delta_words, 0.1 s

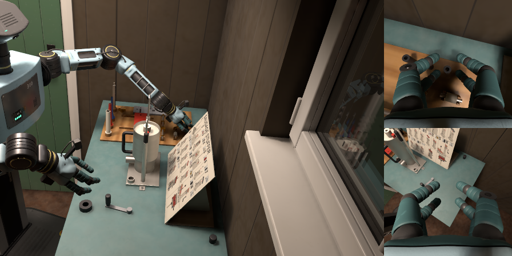R -199 723 737, 58 71 40, 57 0 -82, 28, tips 19 -22 131, 19 22 131, -19 22 131, -19 -23 131. L 112 1017 1483, 67 71 21, 30 0 -95, 30, tips 19 23 131, 19 -23 131, -19 -23 131, -19 23 131. Base. Camera 1870, 7 57 82, 99 -13 0

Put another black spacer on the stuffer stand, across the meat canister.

R right 0 tipaway 0 open 1i500500500m500501500r500500500 L right 9 down 16 away 3 tipaway 0 close 1t500500500i500500500m500500500r500500500 B500500500
